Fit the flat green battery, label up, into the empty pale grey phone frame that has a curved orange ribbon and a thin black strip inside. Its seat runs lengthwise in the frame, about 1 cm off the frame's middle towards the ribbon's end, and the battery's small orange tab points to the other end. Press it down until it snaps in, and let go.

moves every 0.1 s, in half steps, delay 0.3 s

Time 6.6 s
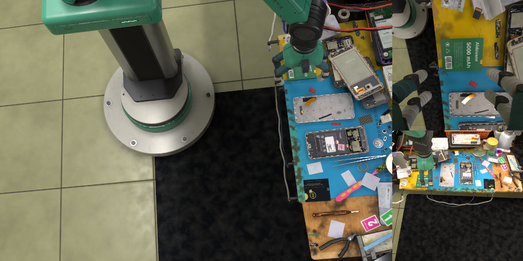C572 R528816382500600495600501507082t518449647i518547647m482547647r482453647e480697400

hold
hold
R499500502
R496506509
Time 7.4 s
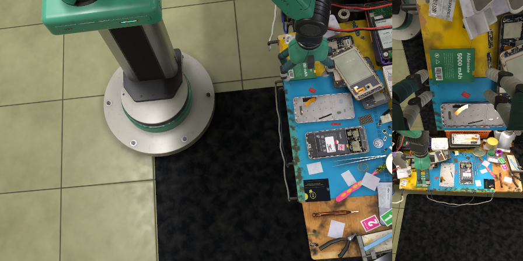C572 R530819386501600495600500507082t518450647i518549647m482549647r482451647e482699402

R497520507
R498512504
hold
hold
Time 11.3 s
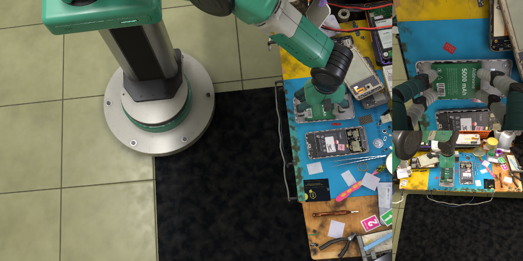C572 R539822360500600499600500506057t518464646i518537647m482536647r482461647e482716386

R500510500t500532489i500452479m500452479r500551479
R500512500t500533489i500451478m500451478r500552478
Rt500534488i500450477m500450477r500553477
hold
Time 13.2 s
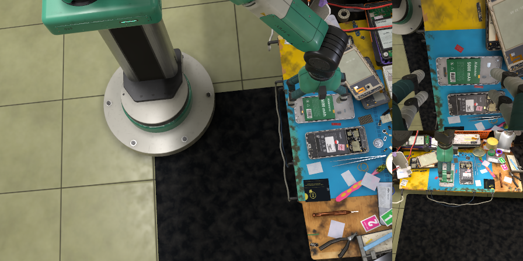C572 R534805362501600499600499506096t518444646i518556647m482556647r482444647e477701388

hold
R500502500
hold
hold
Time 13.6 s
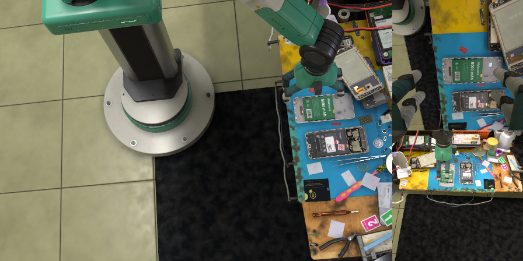C572 R532802363501600499600499506105t518440646i518560647m482560647r482440647e475695389

hold
hold
hold
hold
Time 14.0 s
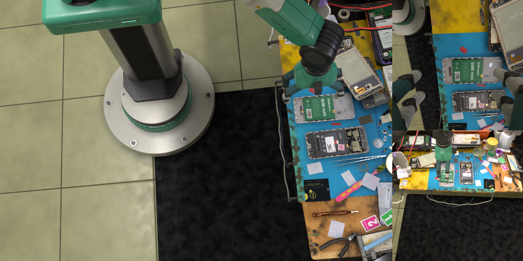C572 R532802363500600499600500506105t518440646i518561647m482561647r482440647e475696389

hold
hold
hold
hold
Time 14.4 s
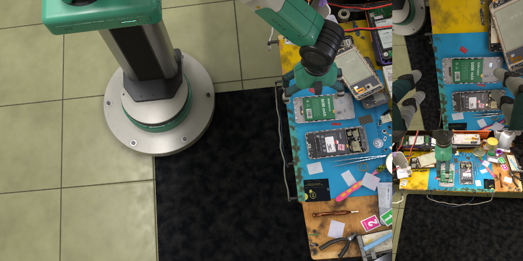C572 R532802363500600499600500506105t518440646i518561647m482561647r482440647e475696389

done
